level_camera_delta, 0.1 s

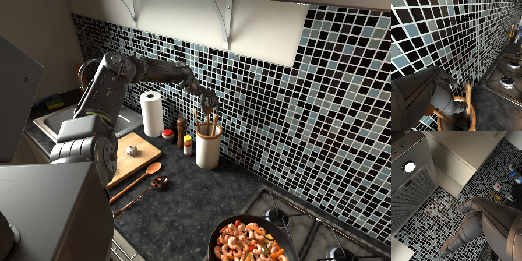R 299 280 37, 3 -15 99, 100 -4 -4, 81, tips 13 -10 103, 18 89 104, 3 90 105, -11 90 102, -24 88 86. L 71 481 797, 21 87 -44, -93 3 -37, 24, tips 12 -15 105, 12 -66 106, 5 -38 58, -8 -33 53, -18 -34 47. Camera 785, 1 59 81, 100 -2 0

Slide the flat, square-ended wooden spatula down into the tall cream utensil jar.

R500500500500500500500 L474457491500500500517t500512500i500491499m501501503r500500502l500500501
